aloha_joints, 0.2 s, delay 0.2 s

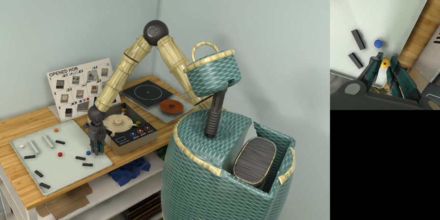R joints 129 11 26 114 -55 -33 75, 650 -76 47, 0 0 -100, -25 -97 0, 21. Torso joints 683. Base. Camera -215 926 1233, 37 -74 -57, -86 -50 10
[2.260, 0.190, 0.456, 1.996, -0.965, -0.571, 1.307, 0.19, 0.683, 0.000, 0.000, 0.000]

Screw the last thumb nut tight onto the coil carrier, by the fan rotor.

[2.286, 0.373, 0.543, 2.019, -1.068, -0.744, 0.808, 0.16, 0.683, 0.000, 0.000, 0.000]
